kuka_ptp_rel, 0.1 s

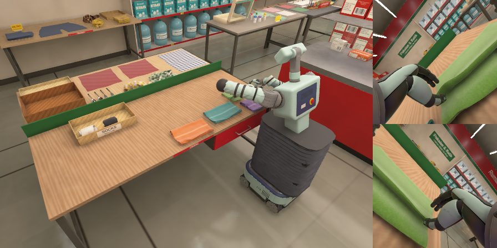R joints 48 38 -38 135 39 -119 99, 523 -117 796, 37 0 -93, 93 0 37, 29, tips 13 19 104, 18 60 105, 3 60 105. L joints 104 57 -100 135 53 -107 149, 523 108 796, 37 0 -93, -93 0 -37, 29, tips 13 -19 104, 18 -60 105, 3 -60 105. Torso joints 110. Base. Camera -550 1367 1814, 62 -45 -64, -58 -81 0

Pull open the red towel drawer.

R: PTP_REL {A1 0.91, A2 -0.59, A3 1.42, A4 -0.94, A5 4.26, A6 -2.16, A7 0.38}
R: GRIP(29.6)
L: PTP_REL {A1 0.98, A2 0.54, A3 0.54, A4 -0.91, A5 2.14, A6 2.89, A7 -2.60}
L: GRIP(30.5)
